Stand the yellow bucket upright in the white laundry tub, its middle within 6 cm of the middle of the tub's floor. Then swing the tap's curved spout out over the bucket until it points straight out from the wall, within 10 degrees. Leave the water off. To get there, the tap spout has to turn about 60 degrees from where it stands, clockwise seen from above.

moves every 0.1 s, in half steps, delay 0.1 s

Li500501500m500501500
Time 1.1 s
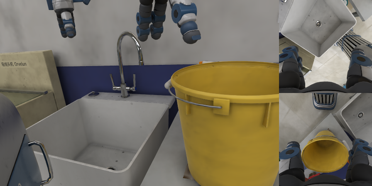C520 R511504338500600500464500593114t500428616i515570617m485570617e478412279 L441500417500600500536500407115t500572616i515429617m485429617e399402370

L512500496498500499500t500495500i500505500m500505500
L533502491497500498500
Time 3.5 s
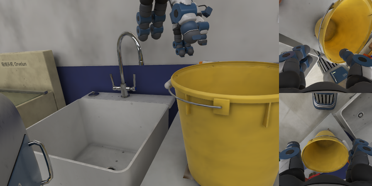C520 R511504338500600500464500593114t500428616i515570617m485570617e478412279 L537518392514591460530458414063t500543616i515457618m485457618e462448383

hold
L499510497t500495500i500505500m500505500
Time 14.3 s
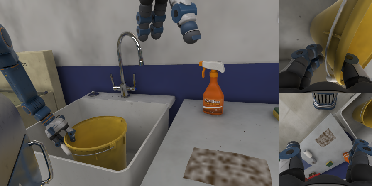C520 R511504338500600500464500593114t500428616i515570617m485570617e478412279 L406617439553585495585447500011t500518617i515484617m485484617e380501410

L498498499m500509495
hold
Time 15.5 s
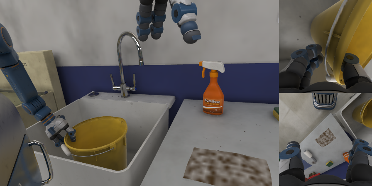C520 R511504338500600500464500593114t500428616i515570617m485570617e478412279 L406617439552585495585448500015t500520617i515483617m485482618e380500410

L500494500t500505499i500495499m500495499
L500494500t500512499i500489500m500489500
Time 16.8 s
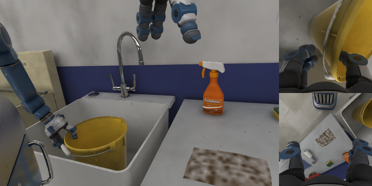C520 R511504338500600500464500593114t500428616i515570617m485570617e478412279 L406615439553585495585447500040t500532616i515469618m485470617e380499410

L484434501t500506500i500494500m500494501
L484414501502500501500m500495500
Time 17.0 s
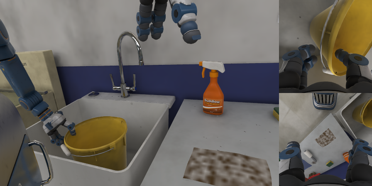C520 R511504338500600500464500593114t500428616i515570617m485570617e478412279 L405609439553585495585447500043t500534616i515468618m485468618e378494411

L500404500505498503500
L524406500508496506500
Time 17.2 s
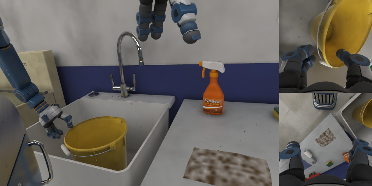C520 R511504338500600500464500593114t500428616i515570617m485570617e478412279 L403599439552585496585448499049t500537616i515465618m485465618e376484412

L552420502514494507500
L575436503519492511500
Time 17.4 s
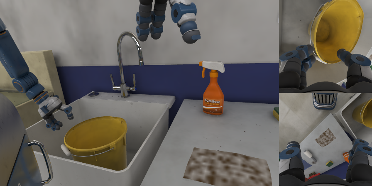C520 R511504338500600500464500593114t500428616i515570617m485570617e478412279 L407589439550587501587450499051t500538616i515463618m485464618e376472412

L585446503520492514500
L588448502520492514500
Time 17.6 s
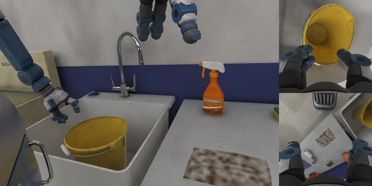C520 R511504338500600500464500593114t500428616i515570617m485570617e478412279 L417582440546588510589454498052t500538616i515463618m485464618e376464411

L588450502520492514500
L585450503520492514500e477514494
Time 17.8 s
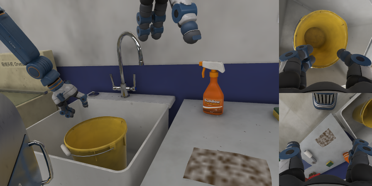C520 R511504338500600500464500593114t500428616i515570617m485570617e478412279 L427576440540590518591459497052t500538616i515463618m485464618e374460410

L589446505523492513500e502516504
L590446506524490511500e530510513
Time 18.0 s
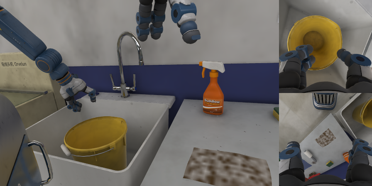C520 R511504338500600500464500593114t500428616i515570617m485570617e478412279 L436571440535590526593464497052t500538616i515463618m485464618e371462409

L589450505523490513500e557504520
L590450503523492513500
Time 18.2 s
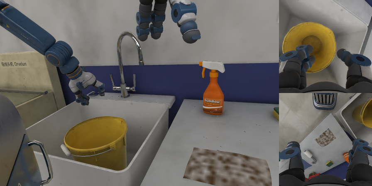C520 R511504338500600500464500593114t500428616i515570617m485570617e478412279 L446565440530589535595469498052t500538616i515463618m485464618e374463410

L590450503523490513500
L589448505523490513500
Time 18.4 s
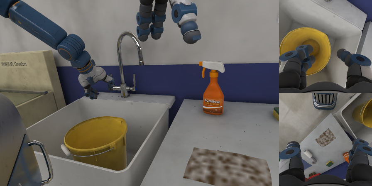C520 R511504338500600500464500593114t500428616i515570617m485570617e478412279 L457559441524587543597474498052t500538616i515463618m485464618e382462413

L587448504521492515500
L588448502521492515500e597500503
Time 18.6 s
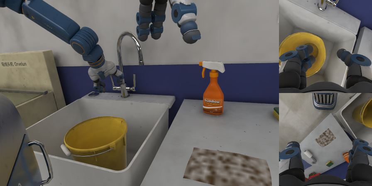C520 R511504338500600500464500593114t500428616i515570617m485570617e478412279 L467554441518584551598479500052t500538616i515463618m485464618e392461414

L589448505523490513500
L588450509523490513500
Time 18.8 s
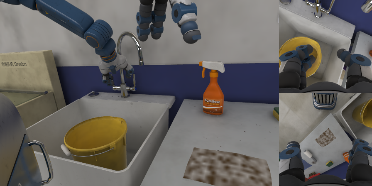C520 R511504338500600500464500593114t500428616i515570617m485570617e478412279 L477548441512580558599485502052t500538616i515463618m485464618e403461415

L585448517521490515500
L580446525521490515500
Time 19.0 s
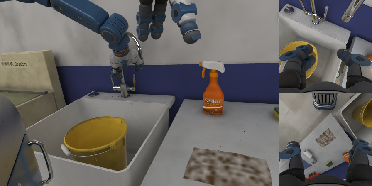C520 R511504338500600500464500593114t500428616i515570617m485570617e478412279 L486542443505575565599490504052t500538616i515463618m485464618e415461414

L568448539523492513500e581512478
L553452551523492513500e565518479
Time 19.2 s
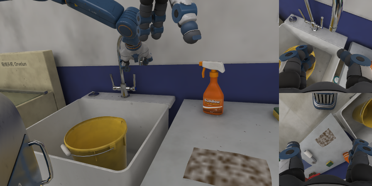C520 R511504338500600500464500593114t500428616i515570617m485570617e478412279 L495536446498570571600495507052t500538616i515463618m485464618e426461411

L528466548516494509500
L508480537509498504500
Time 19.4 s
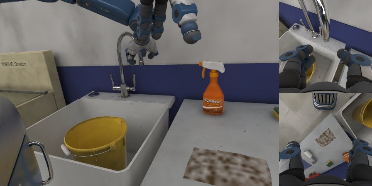C520 R511504338500600500464500593114t500428616i515570617m485570617e478412279 L500531452493564576599499510052t500538616i515463618m485464618e433463409

L500490522
L498496506502500501500
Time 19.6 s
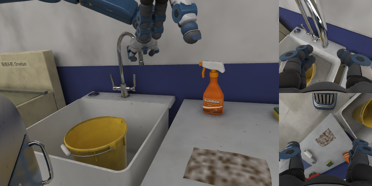C520 R511504338500600500464500593114t500428616i515570617m485570617e478412279 L501530456491562578599500511052t500538616i515463618m485464618e435464408

hold
hold
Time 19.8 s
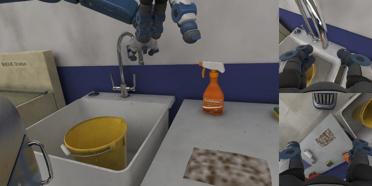C520 R511504338500600500464500593114t500428616i515570617m485570617e478412279 L501530456491562578599500511052t500538616i515463618m485464618e435464408

L498510513t500497500i500503500m500502500
L495522528t500496499i500503499m500503499
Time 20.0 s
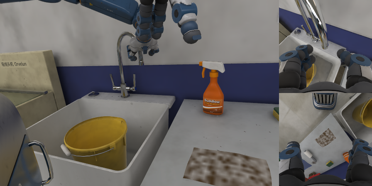C520 R511504338500600500464500593114t500428616i515570617m485570617e478412279 L501530456491562578599500511052t500538616i515463618m485464618e435464408

L495532540t500498500m500503500
L493536546t500495500i500506500m500505500
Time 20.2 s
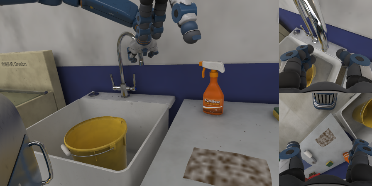C520 R511504338500600500464500593114t500428616i515570617m485570617e478412279 L500533460491562578599500511048t500536616i515465617m485465617e436466408

L495530540t500495500m500505500
L495522528m500505500
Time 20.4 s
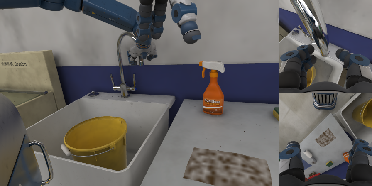C520 R511504338500600500464500593114t500428616i515570617m485570617e478412279 L500537465491562578599500511045t500534616i515467617m485467617e436469408

L498512513i500502499m500502499
Lt500494498i500505498m500505498
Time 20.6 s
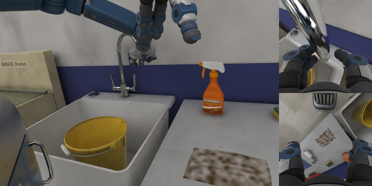C520 R511504338500600500464500593114t500428616i515570617m485570617e478412279 L499539468491562578599500511039t500531616i515469618m485470617e437472408

Lt500499500i500502500m500501500
L498498499t500497499i500504500m500503500
